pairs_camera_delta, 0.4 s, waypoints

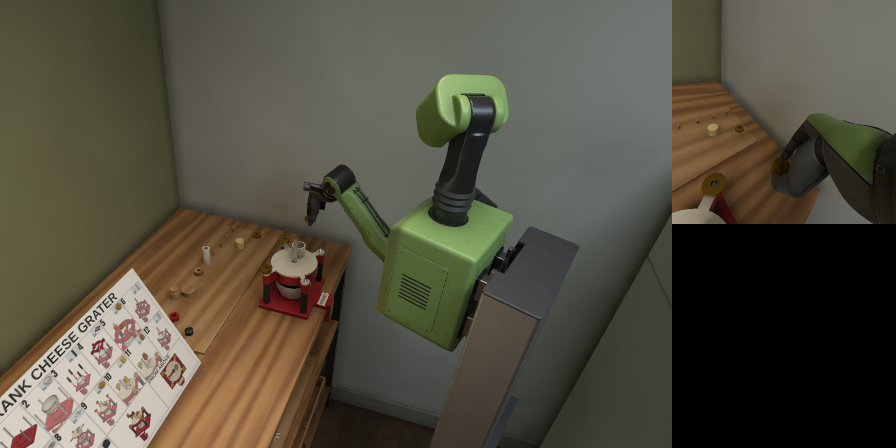R -78 -19 1458, -29 81 51, -17 -56 81, 13, tips 16 27 124, 15 65 125, 6 45 63, -10 44 55. Base. Camera 1849, 9 -83 -56

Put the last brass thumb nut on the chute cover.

position x=+33 y=+46 z=-59 rotation rx=+0.4 ry=-4.6 rz=-4.0 grip=-13 thumb thumb_x=+1 thumb_y=+11 thumb_z=-3 index index_x=+2 index_y=-11 index_z=-3 ring ring_x=+0 ring_y=+0 ring_z=+0 | base forward=+0 left=+0 turn_left=+0.0
